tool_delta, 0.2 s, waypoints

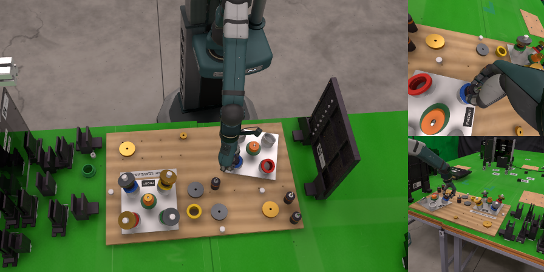R 181 1370 652, 34 91 24, -45 38 -81, 25, tips 15 26 124, 21 65 125, 4 66 125. Base. Camera 1448, 5 88 48, 100 -6 0

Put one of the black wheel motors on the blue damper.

R501500501500500499485t501514497i499490497m500494498
